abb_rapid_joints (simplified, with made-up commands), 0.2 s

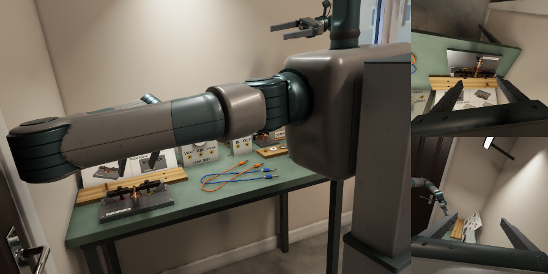R joints 58 40 6 111 -71 82 -25, 549 -245 562, 34 94 -7, 91 -30 28, 128. L joints 87 89 -91 142 -125 80 -114, 473 465 171, 51 19 -84, -19 98 11, 100. Torso joints 742. Base. Camera -408 618 546, 85 -41 -32, -46 -88 -10
T_ROB_R: MoveAbsJ [57.6,39.9,6.4,110.9,-70.7,81.8,-25.0], v10, fine, tool0;
T_ROB_R: g_MoveTo 128.0;
T_ROB_L: MoveAbsJ [86.9,88.7,-90.7,142.3,-125.4,79.6,-113.6], v10, fine, tool0;
T_ROB_L: g_MoveTo 99.7;
Set_torso [741.6];
Set_base [0.0,0.0,0.0];

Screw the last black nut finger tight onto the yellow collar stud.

Stop;
